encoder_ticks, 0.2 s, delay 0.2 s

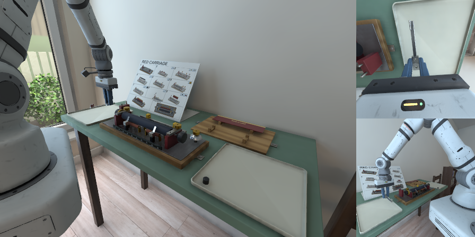R joints -55 33 107 -1 40 -142, 360 425 71, 1 0 -100, -30 95 0, 17. Torso joints 467. Base. Camera 179 -402 307, 55 75 -37, 81 -58 4
1422,2424,3261,2037,2504,433,17,467,0,0,2048

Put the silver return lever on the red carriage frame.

1480,2311,3308,2039,2571,374,0,467,0,0,2048
